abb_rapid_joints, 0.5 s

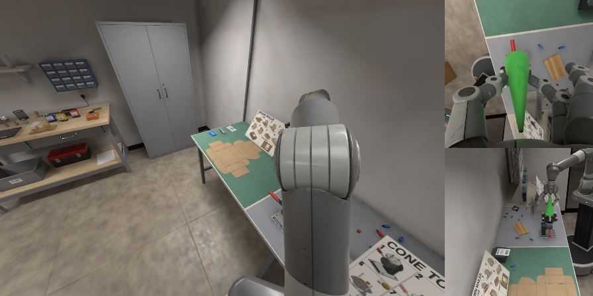R joints -39 26 -52 86 -8 90 14, 620 2 422, 3 -3 -100, 58 -81 5, 35, tips 0 -32 175, 30 94 176, 0 27 177, -30 98 176. Torso joints 842. Base. Camera 23 181 903, 75 22 -62, 28 -96 0
MoveAbsJ [-38.9,25.7,-51.7,86.3,-7.6,89.9,13.7], vmax, fine, tool0;
g_MoveTo 35.2;
Set_thumb [0.0,-31.8,175.2];
Set_index [30.3,94.1,175.9];
Set_middle [0.0,26.7,177.3];
Set_ring [-30.3,97.7,175.5];
Set_torso [841.6];
Set_base [0.0,0.0,0.0];

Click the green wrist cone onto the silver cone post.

MoveAbsJ [-41.7,15.2,-55.1,100.6,-12.1,81.9,14.7], vmax, fine, tool0;
g_MoveTo 20.4;
Set_thumb [0.0,-18.1,171.3];
Set_index [30.3,94.2,175.8];
Set_middle [0.0,6.8,170.4];
Set_ring [-30.3,98.0,175.4];
